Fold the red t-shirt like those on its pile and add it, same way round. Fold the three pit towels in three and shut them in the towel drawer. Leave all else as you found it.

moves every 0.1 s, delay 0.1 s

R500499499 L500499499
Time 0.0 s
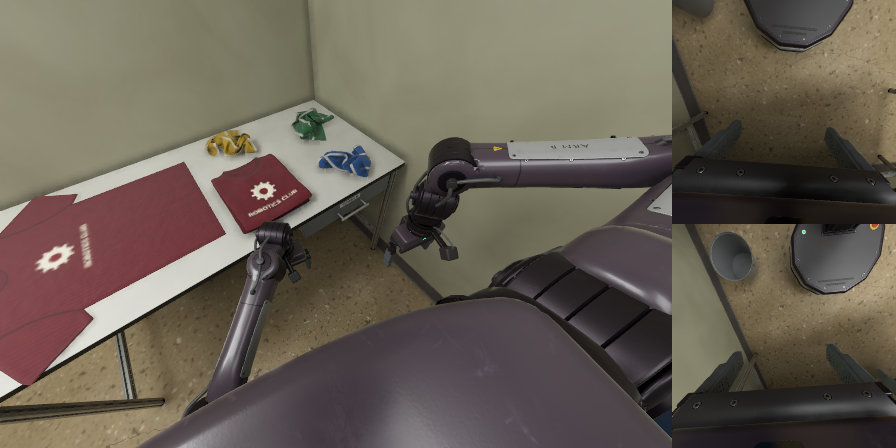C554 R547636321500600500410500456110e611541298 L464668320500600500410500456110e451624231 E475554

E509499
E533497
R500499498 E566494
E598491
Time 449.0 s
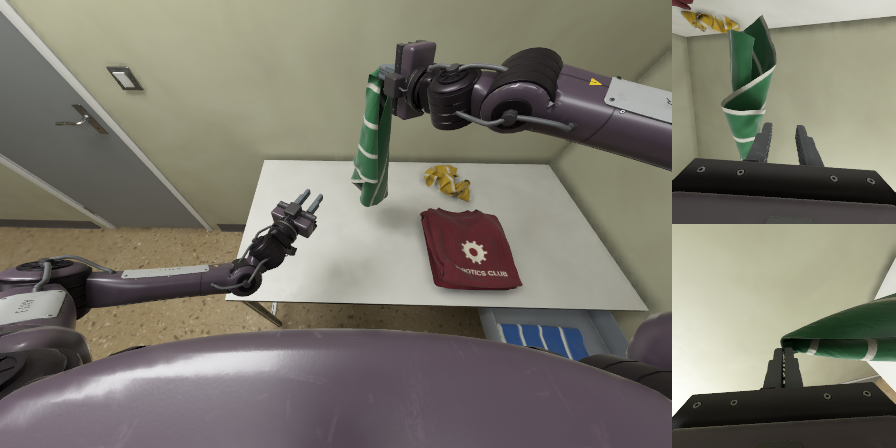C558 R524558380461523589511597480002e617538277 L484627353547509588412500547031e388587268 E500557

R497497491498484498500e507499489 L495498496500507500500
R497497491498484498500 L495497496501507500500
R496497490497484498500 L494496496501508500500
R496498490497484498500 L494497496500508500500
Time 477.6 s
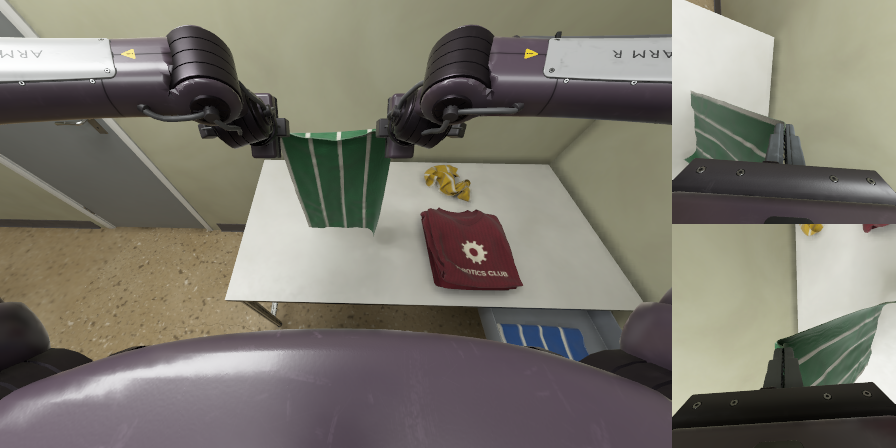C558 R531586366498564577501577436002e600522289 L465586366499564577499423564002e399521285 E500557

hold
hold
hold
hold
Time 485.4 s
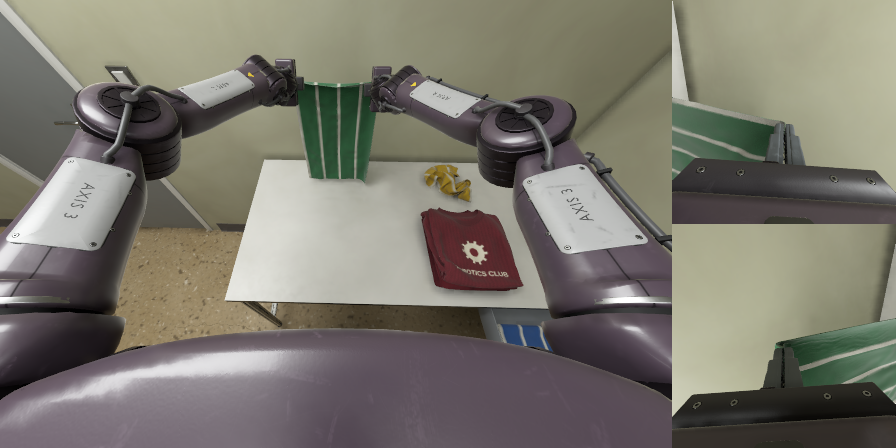C558 R531597442500537593500593463002e561550308 L465593441499538592500408538002e437546307 E500557

R500510482498499500500e506497500 L498508482499499499500
R500507481498500500500 L499506481498500500500
R500505480498500500500 L499505480498500500500e494494499
R501505480497500500500 L499505479498500500500
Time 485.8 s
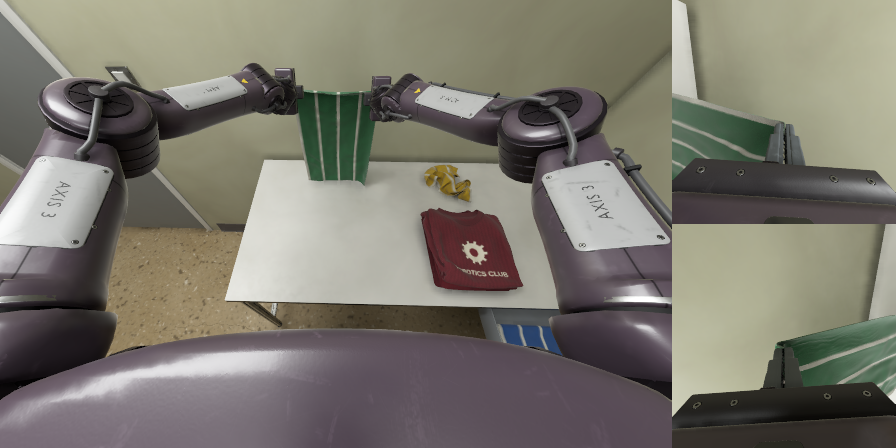C558 R531602434499540592501592460002e569546307 L464597434499540592499408540002e428543305 E500557

R501505480497500500500 L500505479497500500500
R501505480498500500500 L500505480497500500500
R501505481498500500500 L500504480498500500500
R500504481497500500500 L500504480498500500500
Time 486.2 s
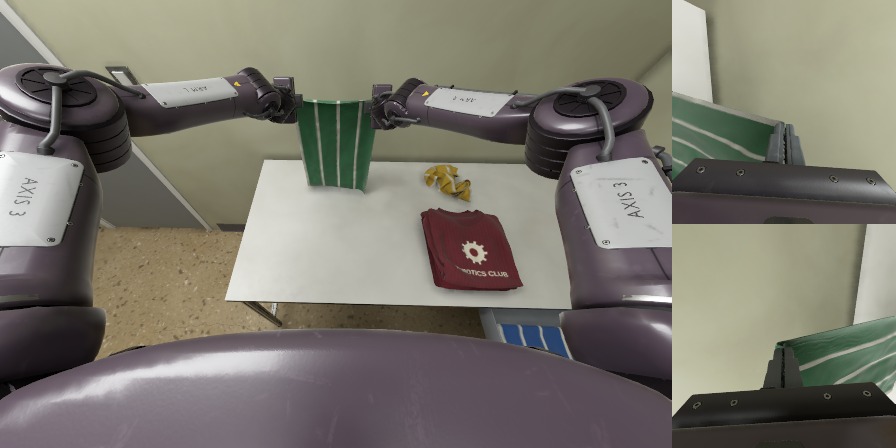C558 R531605426499543590501590457002e576543306 L465600425499543590499410543002e422539304 E500557

R500504481 L499506480497500500500
R500506482498501500500 L499507481497500500500
R500510483498500500500 L500508483498500500500
R501512484498500500500 L500511484
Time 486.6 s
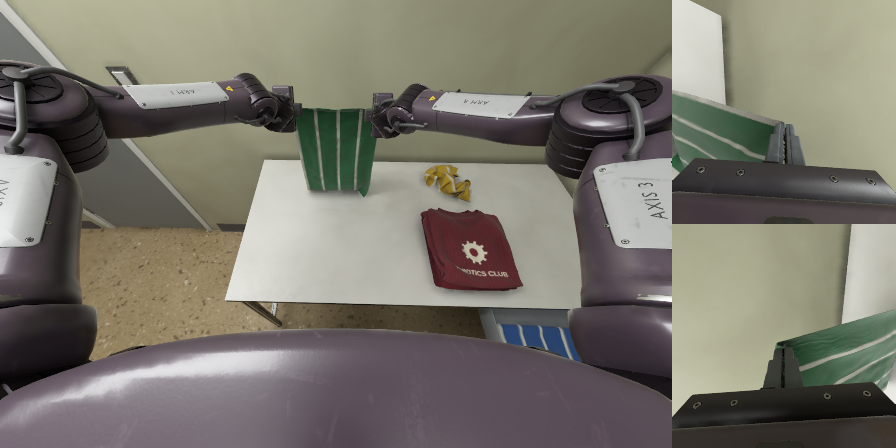C558 R531607419499546589500589454002e580543305 L464603418499547588499412547002e418539302 E500557

R501513485498500500500e500502500 L501513484498500500500
R501512485498500500500 L500513485
R500511485498500500500 L500512485498500500500e501502501
R500513484498500500500 L500512484
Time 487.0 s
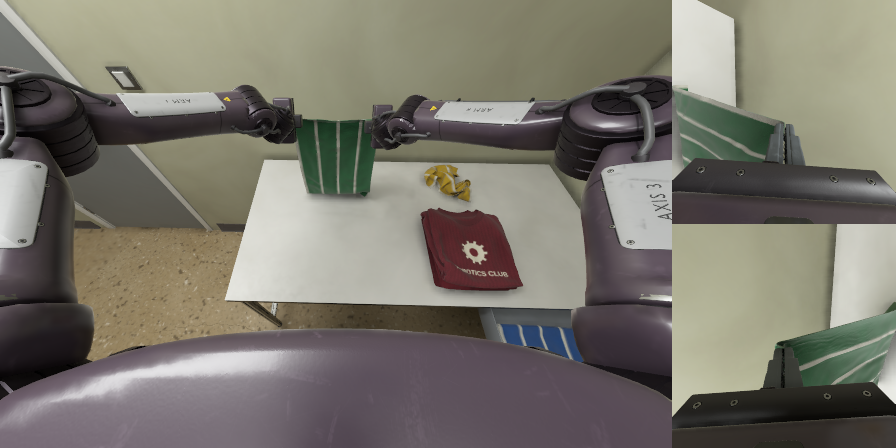C558 R531613413499549587501587451002e583543304 L465609411499549587499413549002e415539301 E500557

R500513484498500500500 L500512484499500500500
R501512485 L500513484498500500500
R501512486499501500500 L500512484
R500512485498501500500 L500513484498500500500
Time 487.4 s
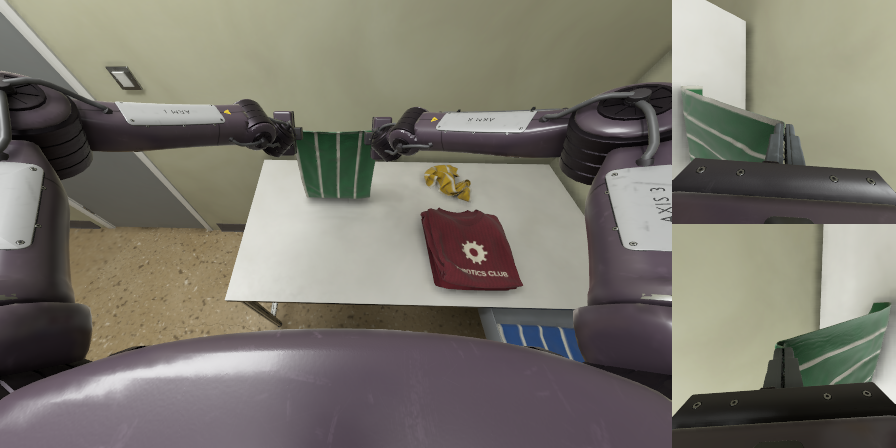C558 R531619407499551586501586449002e585544303 L465614405500551586499414551002e413540300 E500557

R499512484498500500500 L499513485498499500500
R500512485498500500500 L499512485498499500500
R501513485498500500500 L501512484498500500500
R501512485e499503501 L500512484e501501500
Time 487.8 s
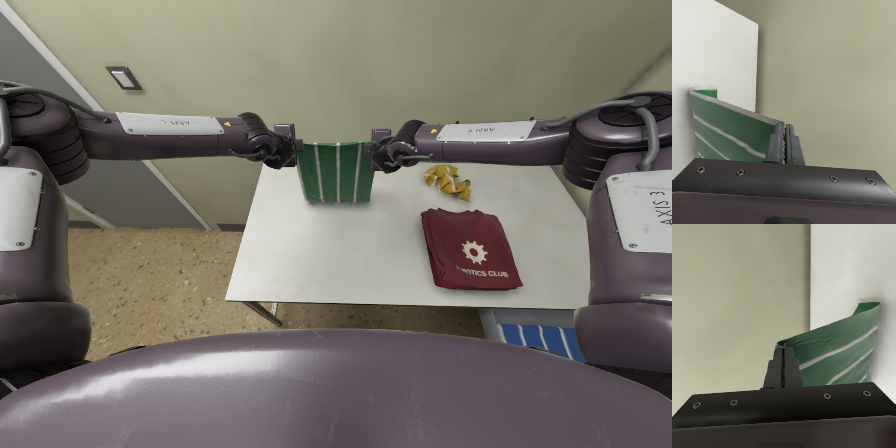C558 R531624401499554584500584446002e586546303 L465620399499554584499416554002e411542300 E500557

R500512485499500500500 L500513484498500501500e503501501
R500512486498500500500 L500512485498500501500
R501514486498500500500 L500514486498500500500
R500514486498500500500 L500514486498500500500e496513499
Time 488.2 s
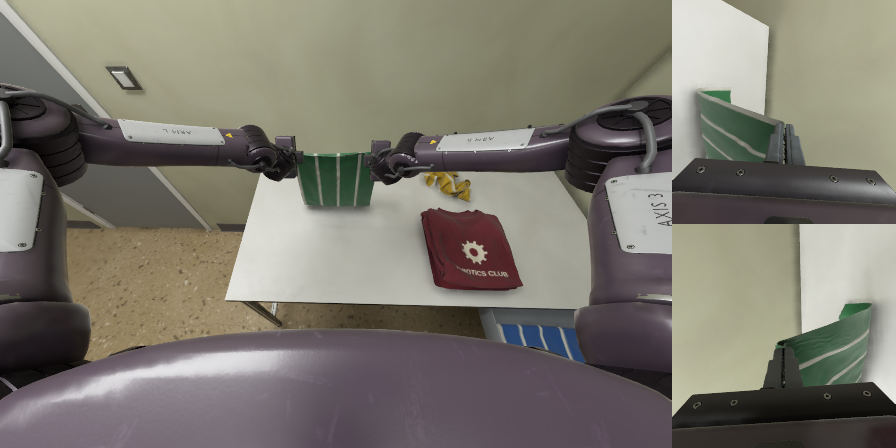C558 R531631395499556583500583444002e587547302 L465626393499556583499417556002e410543300 E500557

R500514486498500500500 L500514485498500500500e494515497
R500513486498500500500 L499514486498500500500e497512499
R500513486498500500500 L500514486
R501513486498500500500 L500513486498500500500
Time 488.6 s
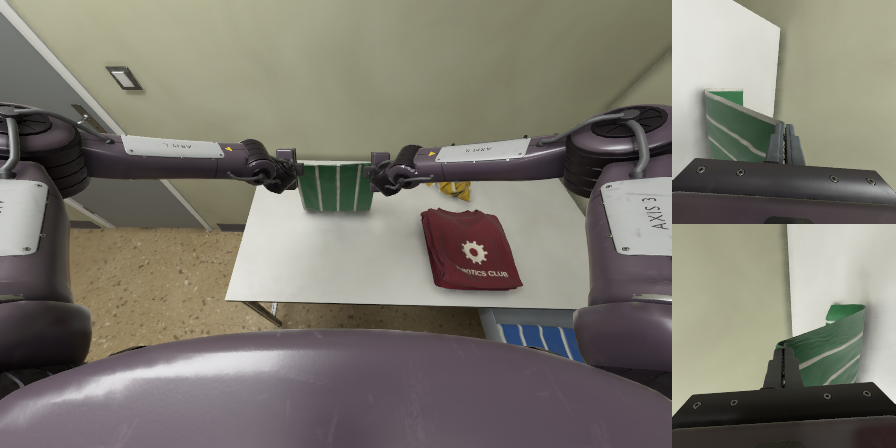C558 R531637389499559581501581441002e588549302 L465633387499559581500419559002e408548299 E500557

R501514486 L500513486
R500514487498500500500e503515498 L500514485498500500500
R500513487 L500514485498500500500
R501513486498500500500 L500513486498500500500
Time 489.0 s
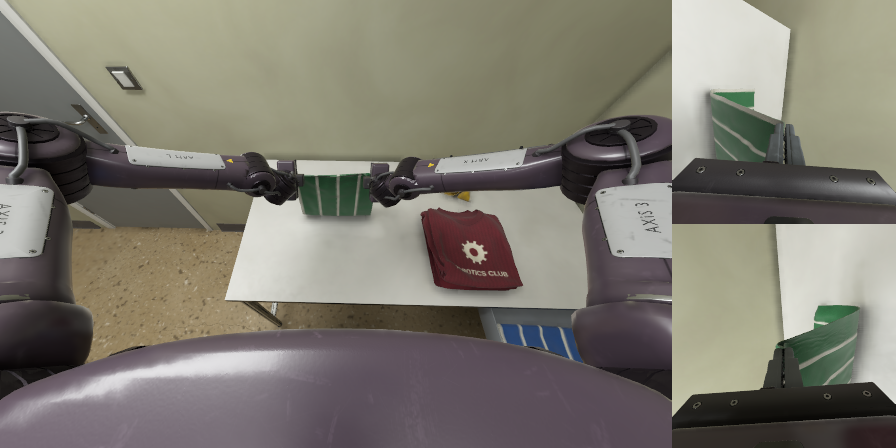C558 R531644384499561579501579439002e590554301 L465639381499561579499421561002e407550298 E500557

R501514486498500500500 L500514486498500500500
R500513486 L500514486498500500500
R500513486498500500500 L500514486498500500500e499511499
R500513487 L500512487e497514497
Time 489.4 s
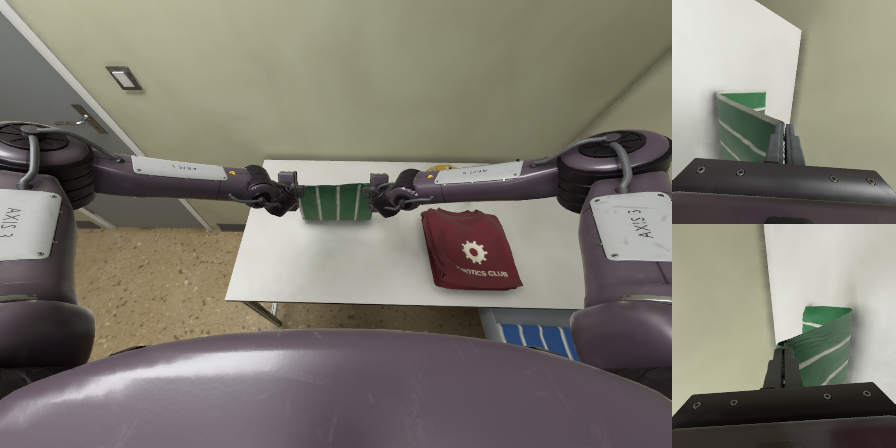C558 R531649379499562578501578438002e591556301 L465645376499563578499422563002e407552298 E500557

R500507492499500500500 L500508491499500500500e498511498
hold
R500499499
hold
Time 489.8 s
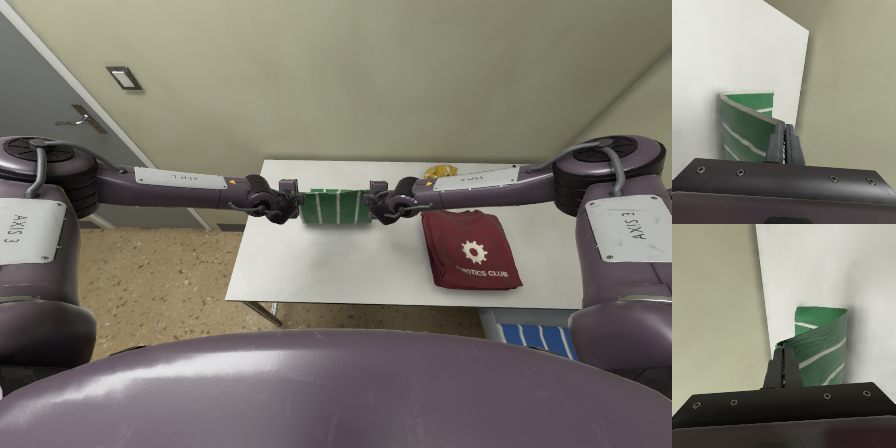C558 R531653376499564577501577436002e591557301 L465649373499564577499423564002e405556297 E500557

hold
hold
R500499499 L500498499
R500498500
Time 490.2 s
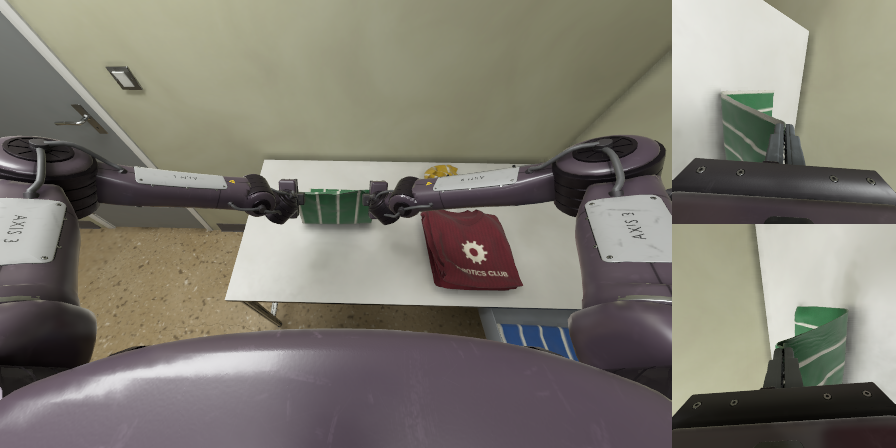C558 R531653376499564577501577436002e590558301 L465649373499564577499423564002e405556297 E500557

hold
L500499499
hold
hold
